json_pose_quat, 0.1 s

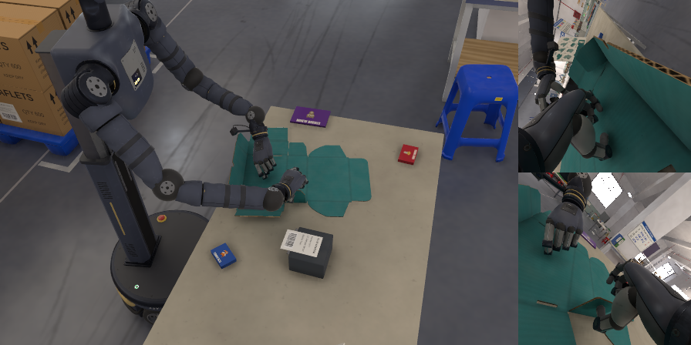R 621 -99 61, 26 38 -89, 19 88 43, 29, tips 15 16 108, 16 76 109, 6 43 74, -10 40 66, -22 39 59. L 508 22 1, 39 -14 -91, 4 99 -13, 26, tips 9 -18 106, 17 -75 108, 6 -43 74, -10 -40 66, -22 -39 60. Base. Camera 733 -1204 1264, -15 69 -71, 99 14 -7
{"right": {"position": [0.621, -0.099, 0.061], "rotation": [0.108, 0.124, 0.963, 0.212], "gripper": 0.029, "thumb": [0.015, 0.016, 0.108], "index": [0.016, 0.076, 0.109], "middle": [0.006, 0.043, 0.074], "ring": [-0.010, 0.040, 0.066], "little": [-0.022, 0.039, 0.059]}, "left": {"position": [0.508, 0.022, 0.001], "rotation": [0.201, 0.008, 0.977, -0.068], "gripper": 0.026, "thumb": [0.009, -0.018, 0.106], "index": [0.017, -0.075, 0.108], "middle": [0.006, -0.043, 0.074], "ring": [-0.010, -0.040, 0.066], "little": [-0.022, -0.039, 0.060]}, "base": [0.000, 0.000, 0.000]}

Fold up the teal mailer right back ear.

{"right": {"position": [0.626, -0.066, 0.051], "rotation": [0.104, 0.120, 0.975, 0.156], "gripper": 0.019, "thumb": [0.016, 0.024, 0.105], "index": [0.016, 0.071, 0.106], "middle": [0.006, 0.043, 0.071], "ring": [-0.010, 0.040, 0.063], "little": [-0.021, 0.039, 0.056]}, "left": {"position": [0.507, 0.027, -0.020], "rotation": [0.189, 0.010, 0.979, -0.079], "gripper": 0.033, "thumb": [0.020, -0.010, 0.107], "ring": [-0.010, -0.040, 0.065], "little": [-0.021, -0.039, 0.060]}}
